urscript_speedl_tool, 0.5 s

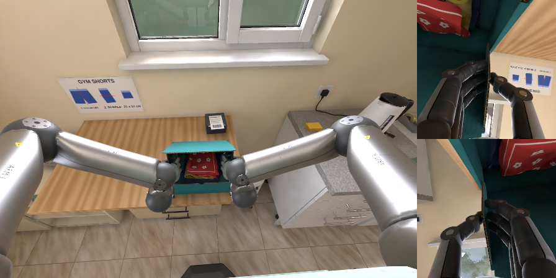R 95 592 415, -3 48 88, -100 -8 0, 0, tips 0 -10 145, 23 5 147, 0 7 146, -23 7 147. L -158 594 404, -7 48 87, -99 7 -12, 0, tips 0 10 144, 23 -7 146, 0 -6 146, -23 -6 146. Base. Camera 770, 0 75 66, 100 0 0

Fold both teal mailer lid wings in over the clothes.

speedl(in_tool([0.018, -0.004, 0.001, -0.02, -0.10, -0.06]), a=5) # right
rq_move(255) # right
set_thumb([0.000, 0.000, 0.000]) # right
set_index([0.000, 0.000, 0.000]) # right
set_middle([0.000, 0.000, 0.000]) # right
set_ring([0.000, -0.002, -0.002]) # right
speedl(in_tool([0.019, 0.005, 0.000, 0.03, -0.10, 0.05]), a=5) # left
rq_move(255) # left
set_thumb([0.000, 0.000, 0.000]) # left
set_index([0.000, 0.000, 0.000]) # left
set_middle([0.000, 0.000, 0.000]) # left
set_ring([0.000, 0.000, 0.000]) # left
set_base([0.000, 0.000, 0.000])
